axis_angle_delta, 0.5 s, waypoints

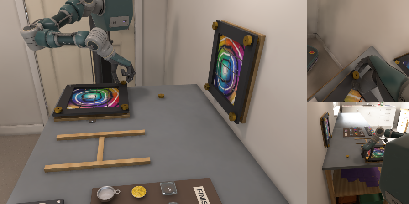R 470 -222 52, 0 1 -100, 24 97 1, 32, tips 16 26 124, 23 73 125, 6 72 125, -10 40 65, -21 39 59. Base. Camera 1305 -777 452, -66 59 -46, 66 75 2

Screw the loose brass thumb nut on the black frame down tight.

position: 0.1 0.0 -0.5; rotation: -0.79 -0.01 0.62 0.8; gripper: 2.4; thumb: 0.0 0.2 0.0; index: 0.0 -0.6 0.0; middle: 0.0 -0.5 0.0; ring: 0.0 0.0 0.1; little: 0.0 -0.1 0.1
base: 0.0 0.0 0.0
